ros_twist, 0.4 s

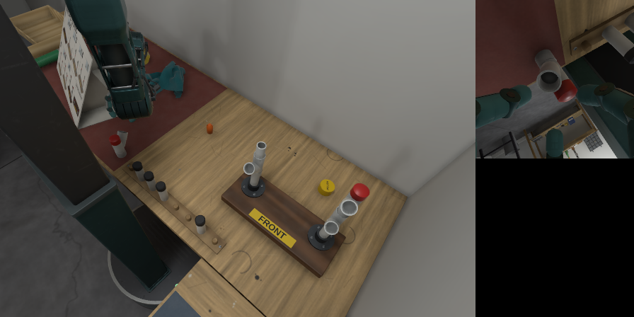R 124 203 125, -64 -29 -71, -49 -56 67, 51, tips 0 -35 152, 29 17 153, -29 17 152. Base. Camera -135 -512 832, 46 36 -81, 67 -74 6

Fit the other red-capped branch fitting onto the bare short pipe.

twist: {linear: {x: -0.015, y: -0.007, z: -0.041}, angular: {x: 0.00, y: 0.00, z: 0.00}}
gripper: {position: 0.051}
thumb: {thumb_x: 0.000, thumb_y: 0.000, thumb_z: 0.000}
index: {index_x: 0.000, index_y: 0.000, index_z: 0.000}
middle: {middle_x: 0.000, middle_y: 0.000, middle_z: 0.000}
cmd_vel: {linear: {x: 0.000, y: 0.000}, angular: {z: 0.000}}
